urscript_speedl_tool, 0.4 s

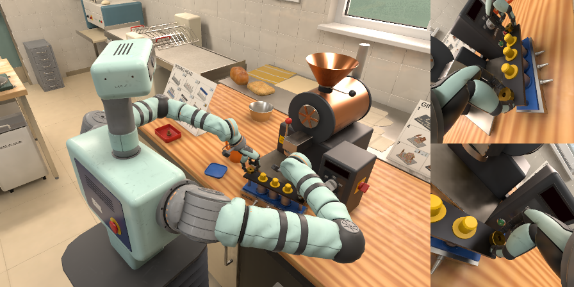R 306 743 752, -1 100 0, 81 1 59, 14, tips 11 21 104, 13 57 105, 6 37 54. L 129 743 886, -1 100 1, -100 -1 6, 13, tips 13 -22 104, 13 -58 105, 6 -37 54. Base. Camera 870, -1 57 82, 100 1 0

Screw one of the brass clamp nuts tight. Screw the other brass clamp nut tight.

speedl(in_tool([0.000, 0.000, -0.002, -0.01, -0.01, 1.50]), a=5) # right
rq_move(253) # right
set_thumb([-0.008, -0.035, 0.010]) # right
set_index([-0.005, 0.031, 0.010]) # right
set_middle([0.000, 0.000, 0.000]) # right
speedl(in_tool([0.000, -0.002, 0.000, 0.01, -0.02, 1.48]), a=5) # left
rq_move(255) # left
set_thumb([-0.003, 0.030, 0.007]) # left
set_index([-0.005, -0.034, 0.010]) # left
set_middle([0.000, 0.001, -0.001]) # left
set_base([0.000, 0.000, 0.000])
